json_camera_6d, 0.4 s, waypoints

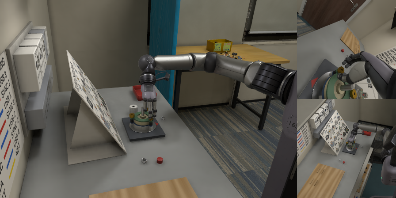R 10 58 944, -2 95 32, 8 32 -94, 26, tips 12 20 104, 20 58 105, 5 59 105, -9 34 55. Base. Camera 546, 4 -90 -43
{"arm": {"position": [0.010, 0.058, 0.944], "rotation": [0.997, -0.004, 0.079, 0.076, 0.324, -0.943], "gripper": 0.026, "thumb": [0.012, 0.020, 0.104], "index": [0.020, 0.058, 0.105], "middle": [0.005, 0.059, 0.105], "ring": [-0.009, 0.034, 0.055]}, "base": [0.000, 0.000, 0.000]}

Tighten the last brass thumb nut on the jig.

{"arm": {"position": [0.010, 0.066, 0.947], "rotation": [0.780, -0.247, 0.575, 0.624, 0.241, -0.743], "gripper": 0.027, "thumb": [0.012, 0.020, 0.105], "index": [0.020, 0.058, 0.105], "middle": [0.005, 0.059, 0.106], "ring": [-0.009, 0.034, 0.055]}, "base": [0.000, 0.000, 0.000]}
